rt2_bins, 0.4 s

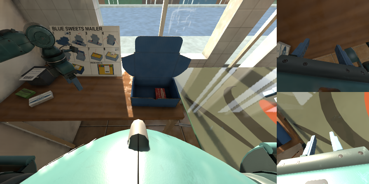R 323 -513 145, 18 23 -96, -30 -91 -28, 40. L 428 307 109, -1 0 -100, -57 -82 0, 77. Base. Head 0 49. Camera 107 0 418, 66 0 -75, 0 -100 0

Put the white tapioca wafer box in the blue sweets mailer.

0 128 128 128 128 128 128 162 125 204 124 128 127 102 77 128 128 128 128 128
